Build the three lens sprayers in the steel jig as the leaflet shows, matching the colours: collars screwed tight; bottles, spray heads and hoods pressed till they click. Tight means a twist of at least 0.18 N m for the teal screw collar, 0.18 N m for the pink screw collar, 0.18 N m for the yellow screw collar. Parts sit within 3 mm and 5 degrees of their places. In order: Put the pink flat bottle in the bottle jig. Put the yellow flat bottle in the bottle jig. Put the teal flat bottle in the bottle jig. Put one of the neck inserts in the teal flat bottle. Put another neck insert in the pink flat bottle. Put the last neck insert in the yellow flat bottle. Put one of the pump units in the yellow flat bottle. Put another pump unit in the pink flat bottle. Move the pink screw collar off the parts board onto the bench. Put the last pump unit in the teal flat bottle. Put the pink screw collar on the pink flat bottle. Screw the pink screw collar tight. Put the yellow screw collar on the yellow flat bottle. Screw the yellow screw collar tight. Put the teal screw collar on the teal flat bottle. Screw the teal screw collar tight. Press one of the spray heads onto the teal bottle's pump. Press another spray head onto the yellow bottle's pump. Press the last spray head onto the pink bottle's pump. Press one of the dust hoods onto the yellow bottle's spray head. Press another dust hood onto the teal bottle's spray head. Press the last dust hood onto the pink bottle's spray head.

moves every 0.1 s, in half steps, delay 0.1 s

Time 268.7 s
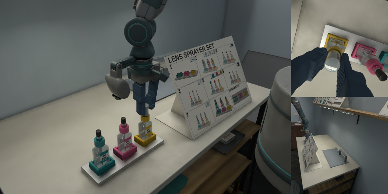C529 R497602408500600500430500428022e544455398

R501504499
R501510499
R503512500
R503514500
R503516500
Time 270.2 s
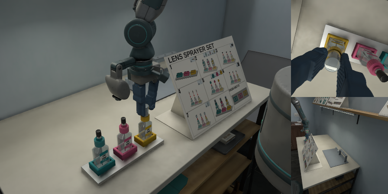C529 R497602408500600500431500428022e544456398

hold
R501498499
R501498499499500501500
hold
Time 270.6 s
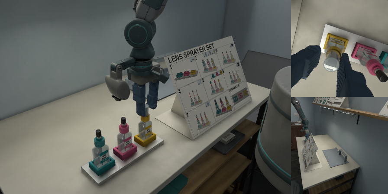C529 R497602408500600501431501428033e544456398

R501496499
R500494497
R500476497
R500458503
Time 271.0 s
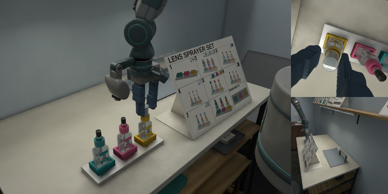C529 R497602408500600500431500428033e544456398

R497444525
R493446556
R486472592
R481502613
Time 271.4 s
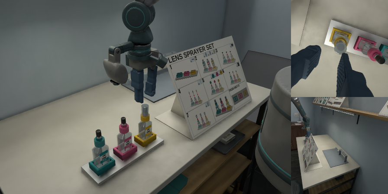C529 R495592415499600500431500428033e549451399

R479520623
R478520624
R479518626
R482518626
